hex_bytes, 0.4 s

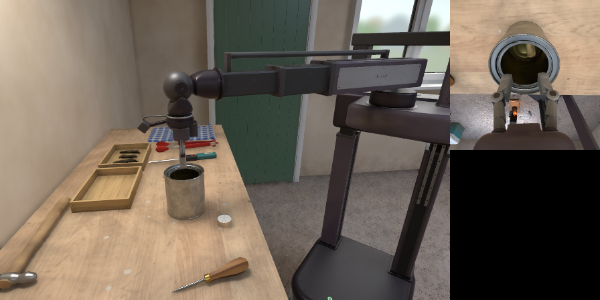R -114 293 663, 0 100 -1, -18 1 98, 34. Camera 1323, 0 37 93, 100 0 0

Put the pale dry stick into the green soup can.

84194B7F37F990681B000
